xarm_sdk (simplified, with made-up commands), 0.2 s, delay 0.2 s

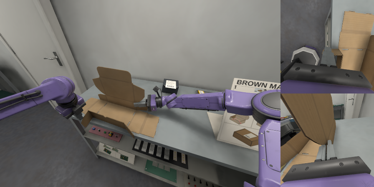R 554 -24 62, 22 95 -22, 98 -21 5, 7. L 475 275 70, 18 11 -98, 83 -55 9, 0. Base. Camera 131 -9 456, 80 -8 -60, -10 -100 0
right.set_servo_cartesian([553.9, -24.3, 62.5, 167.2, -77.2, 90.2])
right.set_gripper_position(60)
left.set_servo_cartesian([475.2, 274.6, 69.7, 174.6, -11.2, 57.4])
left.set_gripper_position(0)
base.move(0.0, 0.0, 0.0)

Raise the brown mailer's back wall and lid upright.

right.set_servo_cartesian([556.7, -21.6, 55.4, 169.0, -77.8, 89.3])
right.set_gripper_position(0)
left.set_servo_cartesian([509.6, 234.0, 61.0, 180.8, -8.8, 6.1])
base.move(0.4, 0.0, -0.1)
